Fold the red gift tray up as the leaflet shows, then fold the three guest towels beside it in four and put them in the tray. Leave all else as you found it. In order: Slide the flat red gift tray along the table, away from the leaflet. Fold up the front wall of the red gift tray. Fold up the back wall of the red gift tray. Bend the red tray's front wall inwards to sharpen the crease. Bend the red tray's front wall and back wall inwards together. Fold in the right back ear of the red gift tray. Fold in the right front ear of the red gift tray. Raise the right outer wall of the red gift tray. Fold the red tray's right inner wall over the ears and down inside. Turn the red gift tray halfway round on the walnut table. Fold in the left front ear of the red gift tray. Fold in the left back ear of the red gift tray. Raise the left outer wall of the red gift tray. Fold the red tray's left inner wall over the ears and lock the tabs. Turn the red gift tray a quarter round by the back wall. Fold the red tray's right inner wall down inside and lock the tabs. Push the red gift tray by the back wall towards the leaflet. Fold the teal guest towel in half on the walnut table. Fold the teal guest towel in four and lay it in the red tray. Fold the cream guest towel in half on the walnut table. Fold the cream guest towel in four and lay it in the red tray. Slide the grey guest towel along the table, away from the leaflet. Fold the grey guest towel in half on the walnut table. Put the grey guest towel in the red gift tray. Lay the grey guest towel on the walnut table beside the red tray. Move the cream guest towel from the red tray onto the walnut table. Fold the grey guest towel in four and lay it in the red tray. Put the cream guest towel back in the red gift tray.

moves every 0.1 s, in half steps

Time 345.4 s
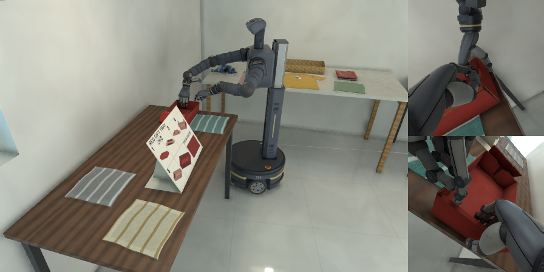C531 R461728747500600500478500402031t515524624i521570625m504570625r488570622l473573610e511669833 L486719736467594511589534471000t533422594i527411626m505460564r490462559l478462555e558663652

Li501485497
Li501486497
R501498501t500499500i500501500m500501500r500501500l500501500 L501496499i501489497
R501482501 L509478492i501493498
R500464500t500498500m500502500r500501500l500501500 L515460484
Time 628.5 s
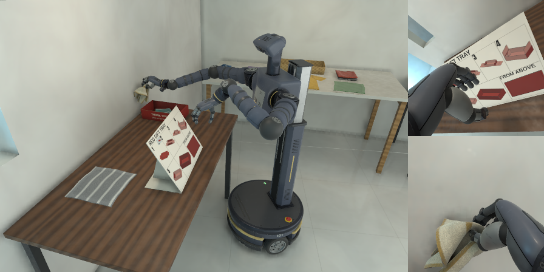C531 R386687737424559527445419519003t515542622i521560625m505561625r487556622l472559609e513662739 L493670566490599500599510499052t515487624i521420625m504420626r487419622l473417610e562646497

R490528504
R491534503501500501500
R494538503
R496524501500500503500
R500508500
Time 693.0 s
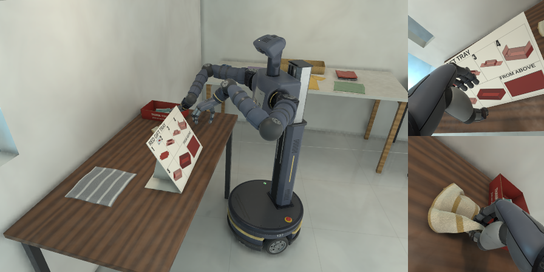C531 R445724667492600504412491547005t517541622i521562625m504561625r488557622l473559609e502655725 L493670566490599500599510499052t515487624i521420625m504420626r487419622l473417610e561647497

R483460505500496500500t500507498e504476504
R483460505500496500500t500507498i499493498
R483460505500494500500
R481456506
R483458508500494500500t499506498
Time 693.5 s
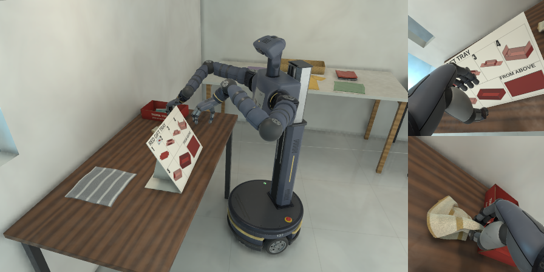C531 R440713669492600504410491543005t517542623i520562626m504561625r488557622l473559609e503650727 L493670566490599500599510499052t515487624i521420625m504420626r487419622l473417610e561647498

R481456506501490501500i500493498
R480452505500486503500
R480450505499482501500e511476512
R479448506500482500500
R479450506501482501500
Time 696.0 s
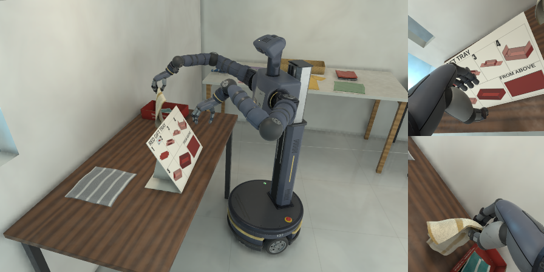C531 R423672672486599498402486484005t518541623i521562626m504561625r488556622l473559609e510638734 L493670566490599500599510499052t515487624i521420625m504420626r487419622l473417610e561647497

hold
hold
hold
hold
hold
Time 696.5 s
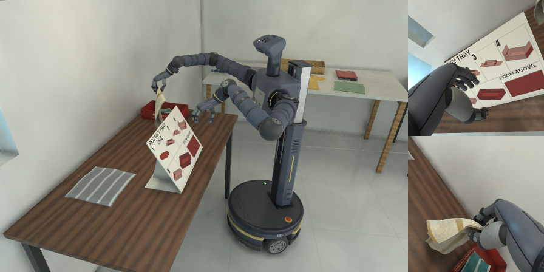C531 R423672672486599498402486484005t518541623i521562626m504561625r488556622l473559609e510638734 L493670566490599500599510499052t515487624i521420625m504420626r487419622l473417610e561647497

hold
hold
hold
hold
hold
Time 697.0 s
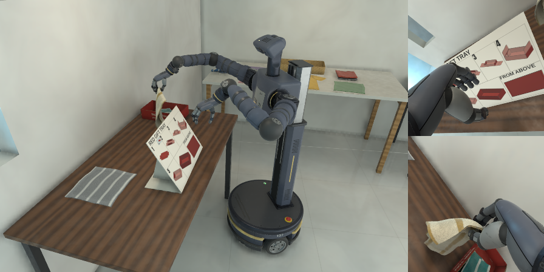C531 R423672672486599498402486484005t518541623i521562626m504561625r488556622l473559609e510638734 L493670566490599500599510499052t515487624i521420625m504420626r487419622l473417610e561647497

hold
hold
hold
hold
hold
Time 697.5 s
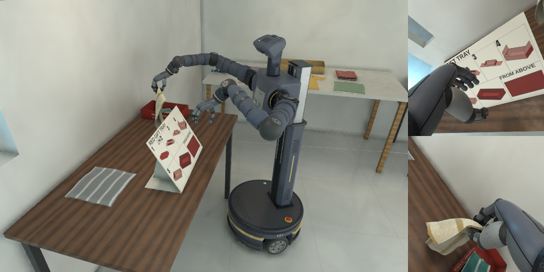C531 R423672672486599498402486484005t518541623i521562626m504561625r488556622l473559609e510638734 L493670566490599500599510499052t515487624i521420625m504420626r487419622l473417610e561647497

hold
hold
hold
hold
hold
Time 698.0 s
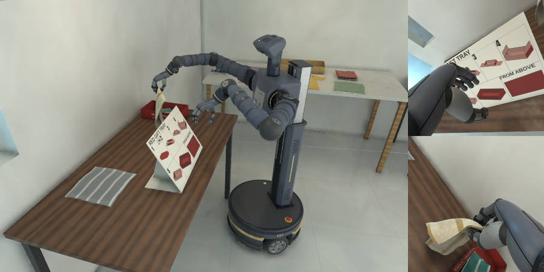C531 R423672672486599498402486484005t518541623i521562626m504561625r488556622l473559609e510638734 L493670566490599500599510499052t515487624i521420625m504420626r487419622l473417610e561647497

hold
hold
hold
hold
hold
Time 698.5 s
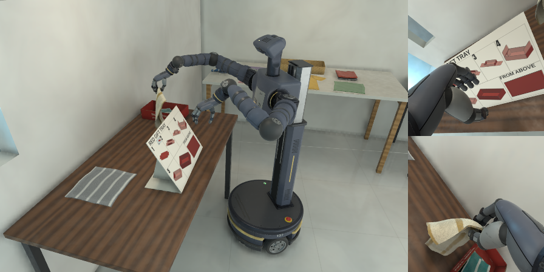C531 R423672672486599498402486484005t518541623i521562626m504561625r488556622l473559609e510638734 L493670566490599500599510499052t515487624i521420625m504420626r487419622l473417610e561647497

hold
hold
hold
hold
hold
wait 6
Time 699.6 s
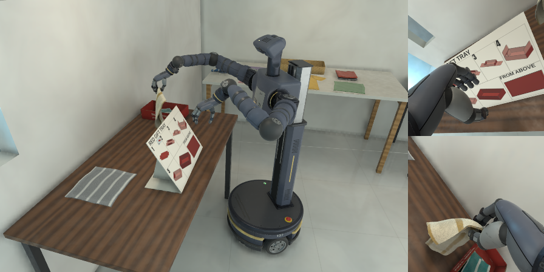C531 R423672672486599498402486484005t518541623i521562626m504561625r488556622l473559609e510638734 L493670566490599500599510499052t515487624i521420625m504420626r487419622l473417610e561647497

R534500493499510499500
R566500485500520497500
R577498483500524497500l500499500
R573500484500524497500e510484505
R564502487500524497500
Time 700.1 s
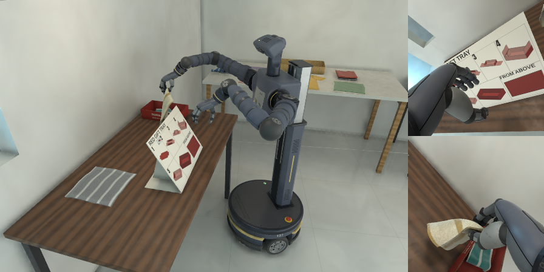C531 R438672669487599500401487500005t517541623i521562626m504561625r488556622l473558609e513637736 L493670566490599500599510499052t515487624i521420625m504420626r487419622l473417610e561647497

R556504486502524496500
R549504488500520494500
R544504489499514496500
R540506490499510496500
R539506492500508494500
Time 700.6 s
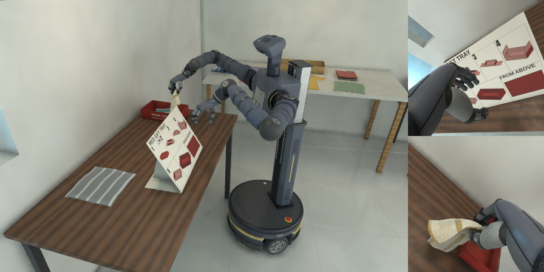C531 R451674666491600501402490517005t517541623i521562626m504561625r488556622l473558609e513635736 L493670566490599500599510499052t515487624i521420625m504420626r487419622l473417610e561647497

R536508491500508494500
R533510491499510496500
R529512493499510496500
R524512494499508496500i500493498
R517514495499508496500
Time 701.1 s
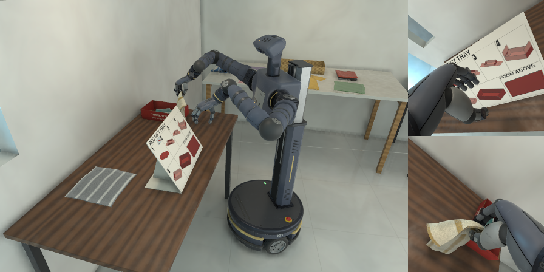C531 R459676664495600501403495525005t516541623i521562626m504561625r488556622l473558609e512635734 L493670566490599500599510499052t515487624i521420625m504420626r487419622l473417610e561647497

R510514496499508496500e495494491
R496516501502506496500
R481518506500502497500
R473522509499500496500
R471522510
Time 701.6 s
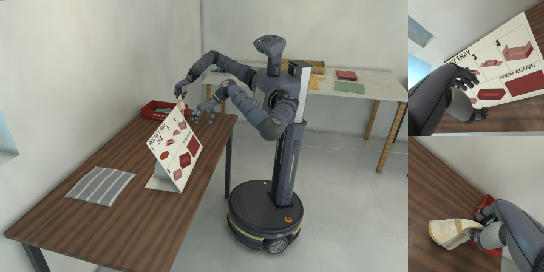C531 R457681665498600501404498529005t516541623i521561626m504561625r488556622l473558609e511635733 L493670566490599500599510499052t515487624i521420625m504420626r487419622l473417610e561647497

R471524510499500499500
R470522509499500499500
R470524509500500497500
R468526510500500497500
R467528512499500499500
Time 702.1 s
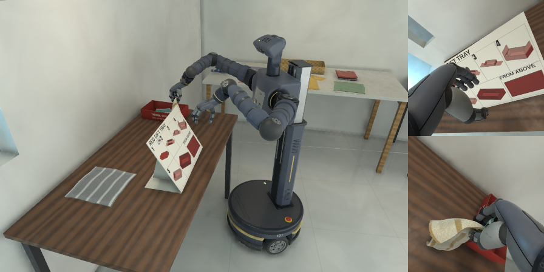C531 R449688667501600501404501529005t516541623i521561626m504561625r488556622l473558609e509639733 L493670566490599500599510499052t515487624i521420625m504420626r487419622l473417610e561647497

R466530510499500499500
R466530510499500499500
R466530510499500496500
R466530510e493506493
R467530512499500499500
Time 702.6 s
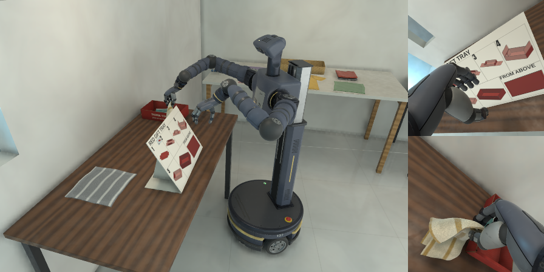C531 R440696670504600499404504529006t516540623i521561626m504561625r488556622l473558609e507642731 L493670566490599500599510499052t515487624i521420625m504420626r487419622l473417610e561647497

R467528512499500499500
R467530512
R468530510499500499500
R468530510499500499500
R470528509500500497500
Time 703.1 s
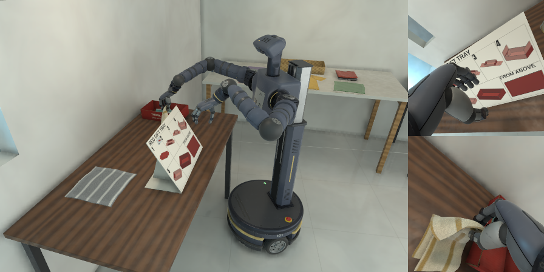C531 R431704673506600498404506529006t516540623i521561625m504561625r488556622l473558609e504645728 L493670566490599500599510499052t515487624i521420625m504420626r487419622l473417610e561647497

R470528509
R470528509499500499500
R471528510
R471528510499500499500
R473528509500500497500
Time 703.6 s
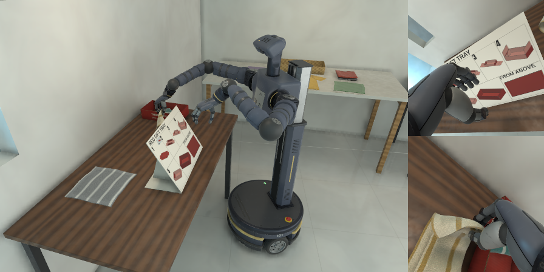C531 R423712675508600498405509529006t516540623i521561625m504561624r488556622l473558609e502649725 L493670566490599500599510499052t515487624i521420625m504420626r487419622l473417610e561647497

R471526507e487510480
R471526507499500499500e487508480
R474526508
R476524509499500499500
R476524509
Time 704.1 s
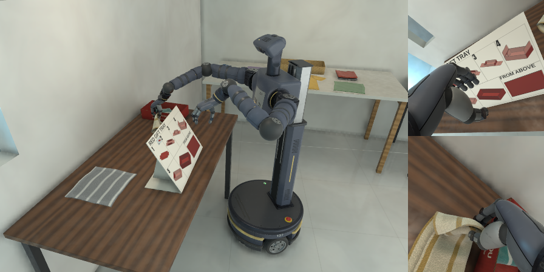C531 R416719677511599497405511529006t516540623i521561625m504561624r488556622l473558609e498652719 L493670566490599500599510499052t515487624i521420625m504420626r487419622l473417610e561646497

R476524509499500499500
R476524506500500497500
R477522508
R479520506
R481520506499500499500
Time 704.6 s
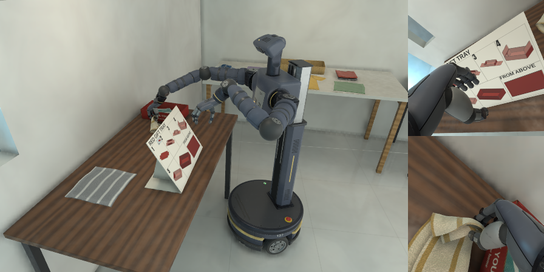C531 R410725679512599497405513529006t516540623i521561625m504561624r488556622l473558609e496657714 L493670566490599500599510499052t515487624i521420625m504420626r487419622l473417610e561646497

R483518505499500499500
R484516506
R484514504
R486512505
R487512504
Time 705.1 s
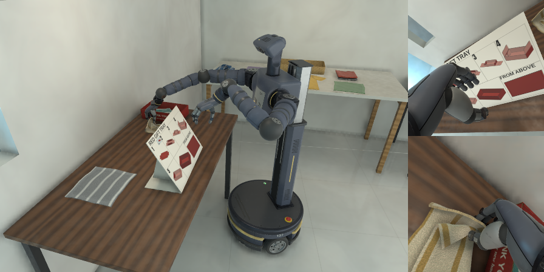C531 R405730681513599496405514529006t516540623i521561625m504561624r488556622l473558609e494660709 L493670566490599500599510499052t515487624i521420625m504420626r487419622l473417610e561646497

R490510504
R490508504
R491506503
R494504500
hold
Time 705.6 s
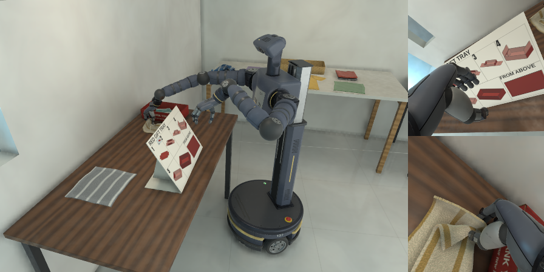C531 R403732681513599496405514529006t516540623i521561625m504561624r488556622l473558609e493662706 L493670566490599500599510499052t515487624i521420625m504420626r487419622l473417610e561646497

hold
hold
hold
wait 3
R496498501500500503500t500506498i500494498m500498500r500501500l500501500
R494500503501500504500t499500499i500498499m499500500r500504500l500504500
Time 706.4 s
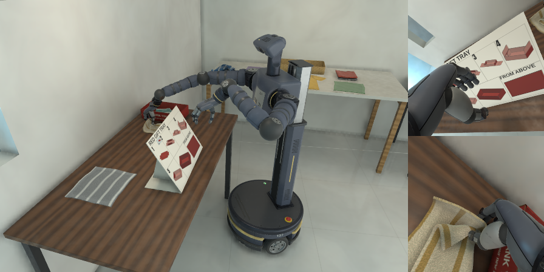C531 R402731681512599496405513529006t516540623i521561625m504561625r488556622l473558609e493662706 L493670566490599500599510499052t515487624i521420625m504420626r487419622l473417610e561646497

R493502501503500506500t499490501i500503500m500504501r500509500l500507500
R494502500501500507500i500502500m500502500r500507500l500507500
R494500500501500507500t499484501i500509500m500508500r500510500l500509500
R494500503504500507500t500493500i500503500m500502500r500503500l500505500
R493500501504500507500t500491500i500509500m500508500r500509500l500509500
